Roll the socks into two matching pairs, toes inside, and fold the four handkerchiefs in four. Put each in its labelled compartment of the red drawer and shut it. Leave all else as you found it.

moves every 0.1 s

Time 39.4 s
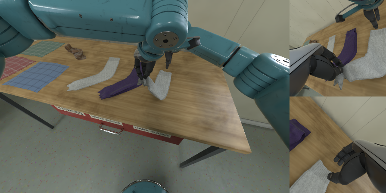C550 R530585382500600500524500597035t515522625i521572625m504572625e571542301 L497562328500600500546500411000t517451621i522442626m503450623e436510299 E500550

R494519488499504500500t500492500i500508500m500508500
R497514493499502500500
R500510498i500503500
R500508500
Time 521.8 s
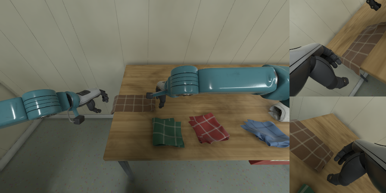C545 R515588333493600502496498600040t514519624i521574625m504574626e591537294 L447593332513596523463527411041t515481624i521425626m504425625e369550262 E500545

R510493506495498503500t501499500i500501500m500502500 L488501506505516497500t500502500m500499500
R511494506496498503500i500501500 L489501506505517497500i500499500m500499500
R510494505496499502500t500498500i500501500e510494494 L490500506505517497500i500499500
R509494505496499502500 L492501506506517497500t500501500m500499500
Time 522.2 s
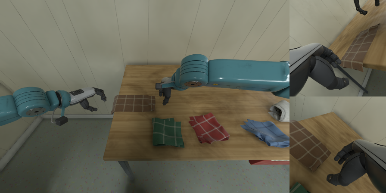C545 R519585335490599495493504600042t515518624i521575625m504576626e596535291 L443594334523594526444534425043t515482624i521424626m504424625e366548255 E500545

R508494505496498502500i500501500 L493501507506516497500t500501500i500499500m500499500
R507496504497498502500 L494501507505515497500m500499500
R506497503498499502500 L495500507505514497500t500501500
R504497502 L496502507505514496500
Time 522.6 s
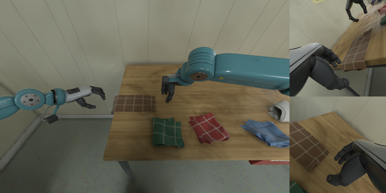C545 R522584337487599491491508599043t515517624i521576625m504576626e599535289 L440594337533591527431542441045t515483624i521423626m504423626e366547255 E500545

R502498501499500500500 L496504507505514492500
L497505507505515489500
L497506507505515489500
L498507507505514489500
